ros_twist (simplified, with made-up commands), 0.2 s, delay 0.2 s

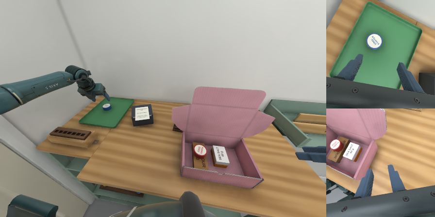R 378 -356 175, 50 37 -79, 60 -80 0, 33. L 590 492 125, 45 10 -89, 25 -97 2, 76. Base. Camera 114 18 473, 79 16 -60, 20 -98 0

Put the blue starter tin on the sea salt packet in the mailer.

right_twist: {linear: {x: 0.000, y: 0.000, z: 0.000}, angular: {x: 0.00, y: 0.00, z: 0.00}}
right_gripper: {position: 0.033}
left_twist: {linear: {x: 0.053, y: 0.029, z: -0.043}, angular: {x: 0.00, y: 0.00, z: 0.00}}
left_gripper: {position: 0.076}
cmd_vel: {linear: {x: 0.000, y: 0.000}, angular: {z: 0.00}}
